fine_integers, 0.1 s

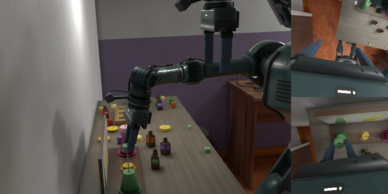R 604 56 168, 25 5 -97, 17 -98 -1, 34. L 395 223 435, 0 0 -100, 0 -100 0, 110. Base. Camera 612 898 554, -7 -96 -27, -100 9 -4
60383,5580,16816,-30748,-2689,-4045,3379,39452,22251,43459,-31412,-2,-6,11000,0,0,0

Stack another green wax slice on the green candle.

60423,5516,16460,-30734,-2673,-4078,3219,39431,22232,43457,-31416,-4,-4,11000,-6,-6,1
